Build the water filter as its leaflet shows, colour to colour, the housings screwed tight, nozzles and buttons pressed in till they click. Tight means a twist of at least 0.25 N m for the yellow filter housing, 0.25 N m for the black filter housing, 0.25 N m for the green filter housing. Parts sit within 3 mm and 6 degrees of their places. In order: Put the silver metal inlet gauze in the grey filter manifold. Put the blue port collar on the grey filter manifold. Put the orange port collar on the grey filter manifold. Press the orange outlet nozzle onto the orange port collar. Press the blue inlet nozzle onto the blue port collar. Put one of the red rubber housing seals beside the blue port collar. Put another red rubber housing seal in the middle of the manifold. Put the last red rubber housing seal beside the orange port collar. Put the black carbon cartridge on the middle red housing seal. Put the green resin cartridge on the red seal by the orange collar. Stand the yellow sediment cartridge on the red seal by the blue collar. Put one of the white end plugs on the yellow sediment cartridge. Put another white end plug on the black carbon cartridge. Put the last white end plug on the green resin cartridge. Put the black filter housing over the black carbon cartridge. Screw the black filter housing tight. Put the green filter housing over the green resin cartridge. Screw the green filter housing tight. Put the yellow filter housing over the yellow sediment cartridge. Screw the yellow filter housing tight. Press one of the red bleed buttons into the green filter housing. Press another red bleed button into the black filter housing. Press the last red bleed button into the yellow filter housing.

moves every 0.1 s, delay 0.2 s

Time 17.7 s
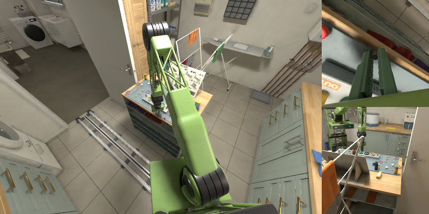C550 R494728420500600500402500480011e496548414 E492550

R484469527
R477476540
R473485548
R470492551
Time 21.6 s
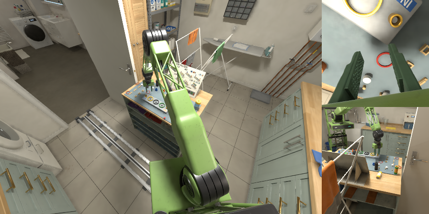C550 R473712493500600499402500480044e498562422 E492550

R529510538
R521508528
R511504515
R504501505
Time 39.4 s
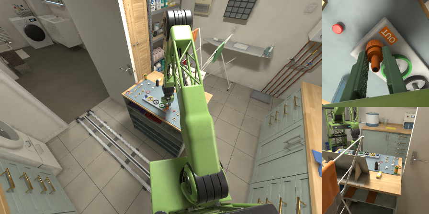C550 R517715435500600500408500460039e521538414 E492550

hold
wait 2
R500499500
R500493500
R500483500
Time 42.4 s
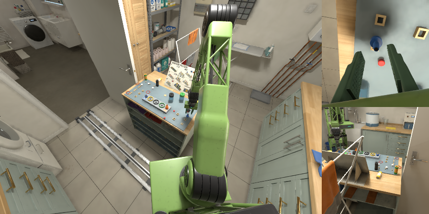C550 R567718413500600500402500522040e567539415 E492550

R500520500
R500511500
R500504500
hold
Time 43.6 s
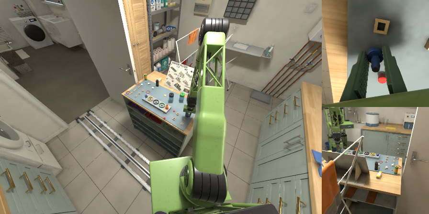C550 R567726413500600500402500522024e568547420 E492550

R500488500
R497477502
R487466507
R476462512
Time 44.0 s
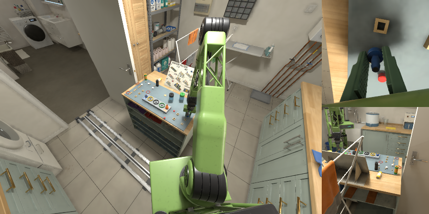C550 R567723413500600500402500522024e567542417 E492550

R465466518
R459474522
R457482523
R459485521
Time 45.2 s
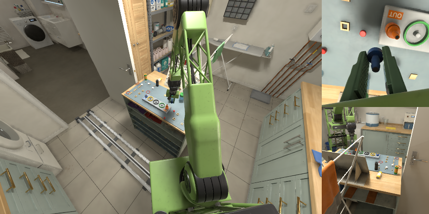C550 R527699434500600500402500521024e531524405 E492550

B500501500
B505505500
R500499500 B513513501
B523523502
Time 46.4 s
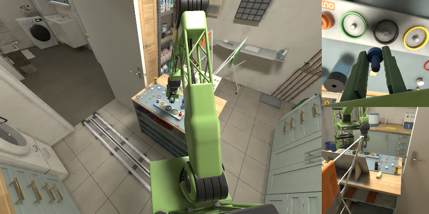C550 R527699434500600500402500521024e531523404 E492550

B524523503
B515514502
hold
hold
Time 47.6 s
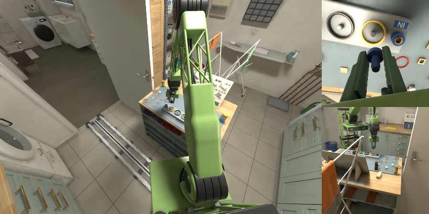C550 R526698434500600500402500522024e530523404 E492550

R476524515
R476528514
R482522511
R491512505
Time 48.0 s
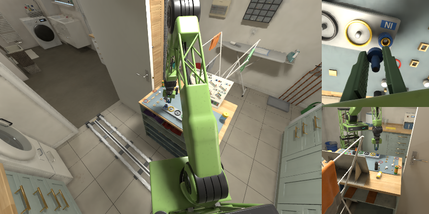C550 R518706440500600499402500522024e523531409 E492550

hold
hold
hold
R500505500
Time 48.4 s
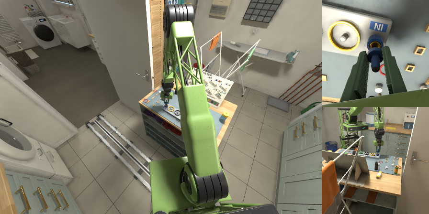C550 R515709441500600500402500522024e521534411 E492550

R500510499
R500511499
R500509500
R500508500
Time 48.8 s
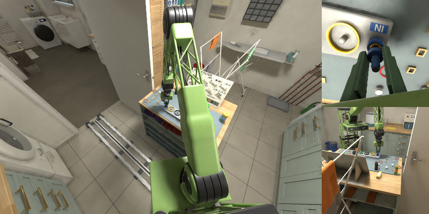C550 R515712441500600500402500522024e520537413 E492550

R500508500
R500509500
R500510500
hold
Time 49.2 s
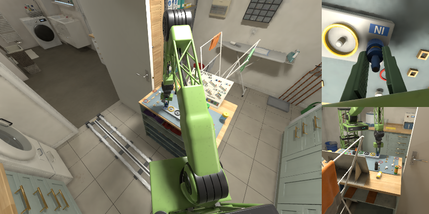C550 R515715441500600500402500522024e520539415 E492550

hold
hold
R500501500
R500498500
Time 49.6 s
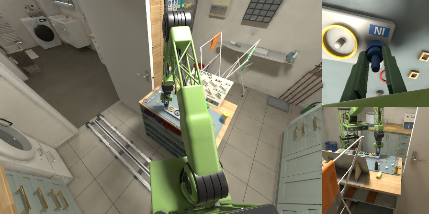C550 R515716441500600500402500522024e520540415 E492550

hold
hold
R500498500500500500510
R500497500500500500509
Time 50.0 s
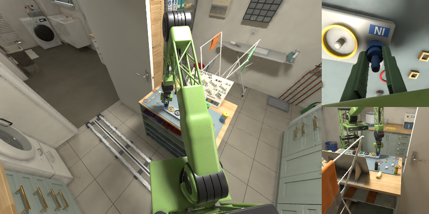C550 R515716441500600500402500522024e520540415 E492550

hold
hold
hold
R500499500
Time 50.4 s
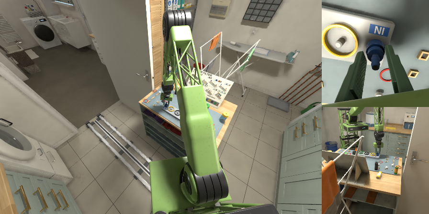C550 R515715441500600500402500522033e520539415 E492550

R500493500
R500483499
R499473500
R498466501
R489473505
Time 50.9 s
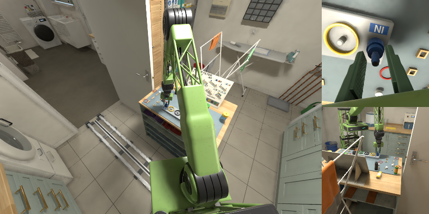C550 R515708441500600500402500522033e521534411 E492550

R474490511
R460507518
R450515522
R447517523
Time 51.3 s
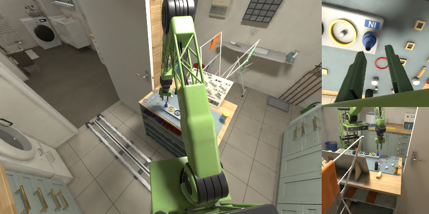C550 R508702445500600500402500522033e514531408 E492550

R446519524
R446521524
R446520524
R446519524
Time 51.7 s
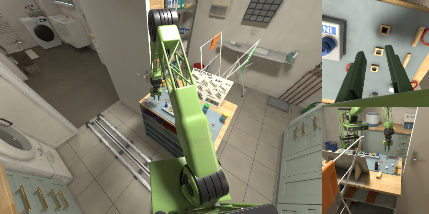C550 R485710455500600500402500522033e497542411 E492550

R448520523
R454518521
R463513516
R477508510
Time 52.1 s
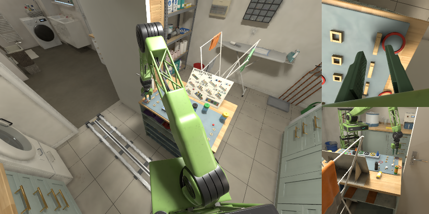C550 R463718465500600499402501521033e483555413 E492550

R490504504
hold
hold
hold
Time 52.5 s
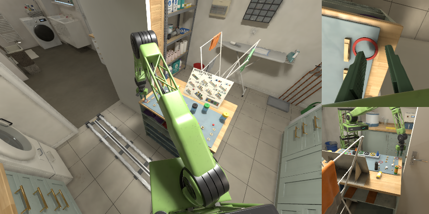C550 R454721468500600500402500521033e479559414 E492550

hold
R500508501500500500480
R500516502
R500521502
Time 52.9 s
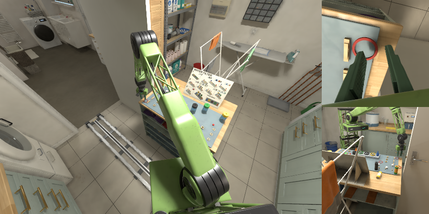C550 R454723469500600500402500522029e479560414 E492550

R501518501
R500513500
R500507500
hold
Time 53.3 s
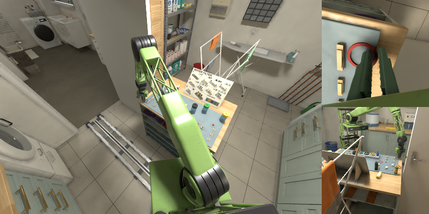C550 R454730469500600500402500522013e478566417 E492550

hold
hold
R500502500500500500487
hold
hold
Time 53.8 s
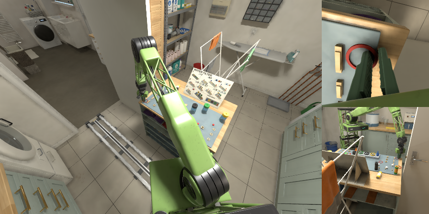C550 R454730469500600500402500521013e478567417 E492550

hold
hold
hold
R500494500
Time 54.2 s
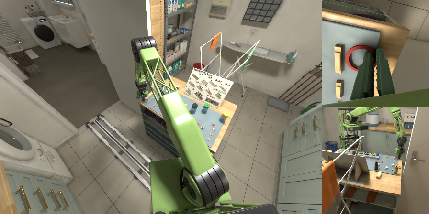C550 R454730469500600500402500522007e478567417 E492550

R500482500
R504470497
R512465494
R526468487
R541474479
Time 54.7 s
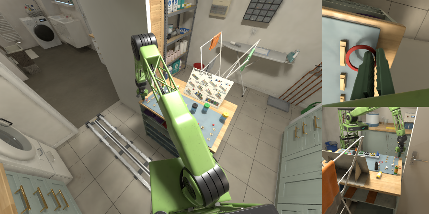C550 R456722468500600500402500521007e481557413 E492550

R550479473
R555483471
R556486470
R556487470
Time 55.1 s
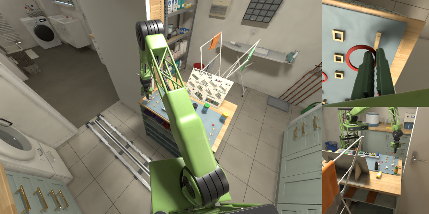C550 R473711459500600501402499521007e494543410 E492550

R555487471
R556487471
R556489471
R556493471
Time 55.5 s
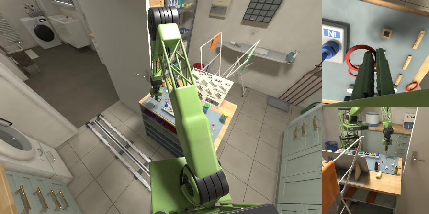C550 R497705446500600501402499522007e510532407 E492550

R548503475
R534516482
R519525490
R507528496
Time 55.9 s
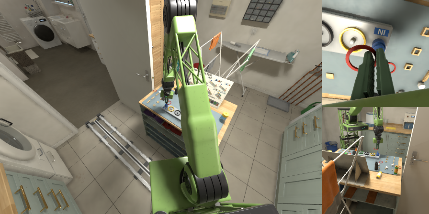C550 R519704435500600500402500522007e524529409 E492550

R502521499
R500510500
hold
hold
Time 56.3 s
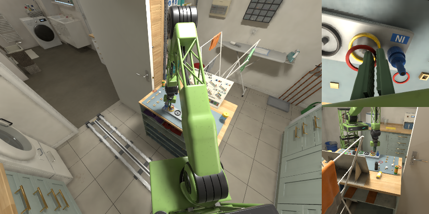C550 R522714432500600500402500521007e525537414 E492550

hold
R500506500
R500511500
R500513501
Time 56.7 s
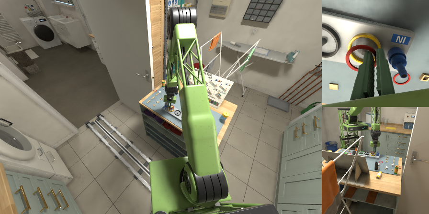C550 R522714433500600500402500521007e525537414 E492550

R500511500
R500506500
hold
hold
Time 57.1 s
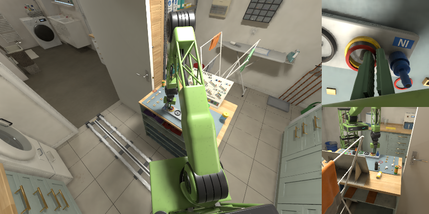C550 R522719433500600500402500521007e525542417 E492550

R500500500500500500510
R500500500500500500504
hold
hold
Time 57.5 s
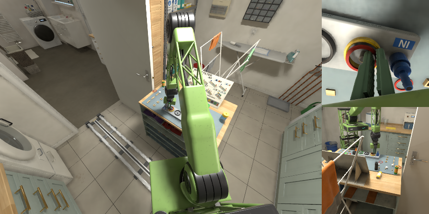C550 R522719433500600500402500521013e524541417 E492550

hold
hold
hold
hold
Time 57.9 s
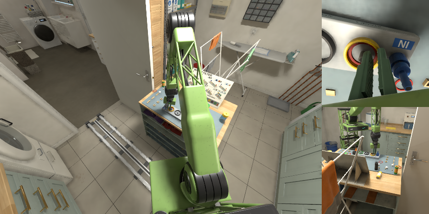C550 R522719433500600500402500522010e524541417 E492550

R501491501
R501480501
R501467500
R499462500
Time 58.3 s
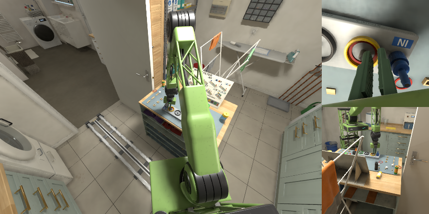C550 R522715433500600500402500522011e525538414 E492550

R496468507500502500500
R492481516500504500500
R485496531499506500500
R479505542500508500500
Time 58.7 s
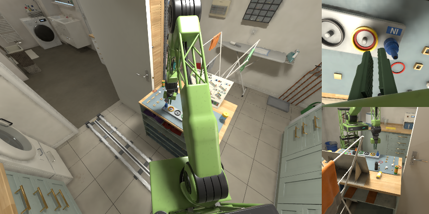C550 R520702438500600500403500525011e525527407 E492550

R476511548500510500500
R475514550500510500500
R475515551500510500500
R475516551501510500500
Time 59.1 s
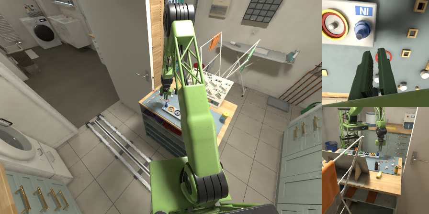C550 R510707459500600499408500539011e519536412 E492550

R475516551501510500500
R475515551501511500500
R476515551501511500500
R476516551501510500500
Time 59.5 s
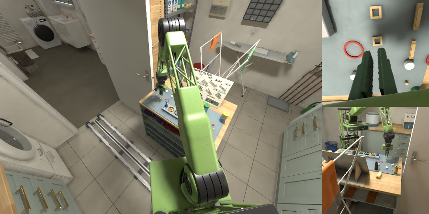C550 R499713481501600499415501553011e513550420 E492550

R476516550501510501500
R476514547501509501500
R481511538501508500500
R486509528501506500500
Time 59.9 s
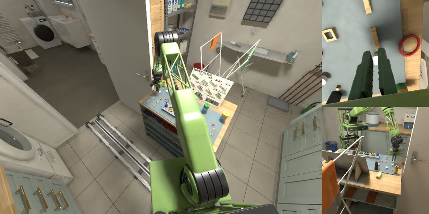C550 R489719501500600499423500564011e508567427 E492550

R493505515
hold
hold
hold
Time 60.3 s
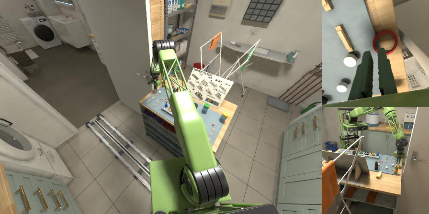C550 R487721507500600500426500567011e506574429 E492550

R500500500500500500503
R500500500
R500502500
R501509500
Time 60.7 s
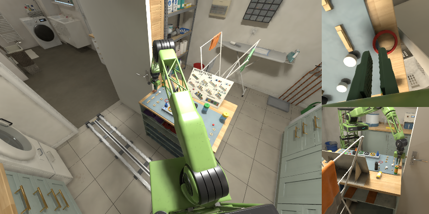C550 R487721507500600500426500567014e506574429 E492550

R501516500
R501520500
R500519500
R500513500
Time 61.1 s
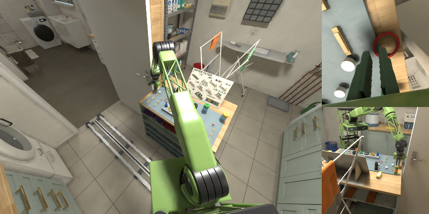C550 R487728507500600500426500567014e506578431 E492550

R500507500
R500502500
hold
hold
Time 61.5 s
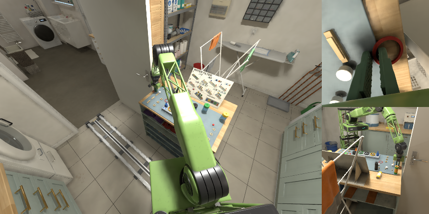C550 R487730507500600500426500567014e505581432 E492550

R500502500500500500493
R500502500500500500493
R500502500500500500493
hold
hold
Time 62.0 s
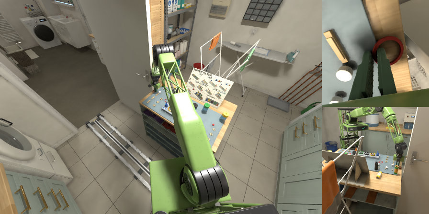C550 R487730507500600500426500567007e505581432 E492550

hold
hold
hold
hold
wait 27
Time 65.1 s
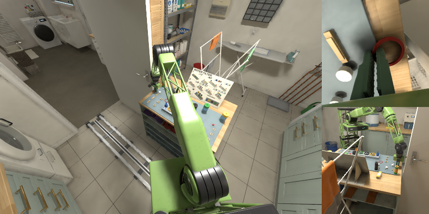C550 R487730507500600500426500567007e505581432 E492550

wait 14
R500494500
R501481499
R506470491
R515466477
R524472464
R531481454
